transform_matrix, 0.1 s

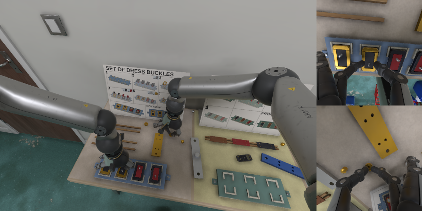R 542 -92 29, 1 1 -100, 66 75 1, 4, tips 0 -10 145, 23 90 139, 0 11 147, -23 90 139. L 375 141 46, 1 0 -100, -20 -98 0, 20, tips 0 20 145, 23 -101 131, 0 -18 146, -23 -102 129. Base. Head -3 49. Camera 135 -4 715, 66 -3 -75, -5 -100 0
right matrix: -0.751 0.661 0.009 0.542 0.661 0.750 0.008 -0.092 -0.001 0.012 -1.000 0.029; gripper: 0.004; thumb: 0.000 -0.010 0.145; index: 0.023 0.090 0.139; middle: 0.000 0.011 0.147; ring: -0.023 0.090 0.139
left matrix: 0.979 -0.205 0.007 0.375 -0.205 -0.979 0.000 0.141 0.007 -0.001 -1.000 0.046; gripper: 0.020; thumb: 0.000 0.020 0.145; index: 0.023 -0.101 0.131; middle: 0.000 -0.018 0.146; ring: -0.023 -0.102 0.129
base: 0.000 0.000 0.000
head: -0.052 0.848

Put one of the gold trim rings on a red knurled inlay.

right matrix: -0.770 0.638 0.008 0.532 0.638 0.770 0.009 -0.087 -0.001 0.012 -1.000 0.058; gripper: 0.000; thumb: 0.000 -0.006 0.143; index: 0.023 0.086 0.141; middle: 0.000 0.003 0.144; ring: -0.023 0.086 0.141
left matrix: 0.997 -0.082 0.007 0.381 -0.082 -0.997 0.000 0.145 0.007 0.000 -1.000 0.070; thumb: 0.000 0.019 0.145; index: 0.023 -0.103 0.129; middle: 0.000 -0.018 0.147; ring: -0.023 -0.102 0.130
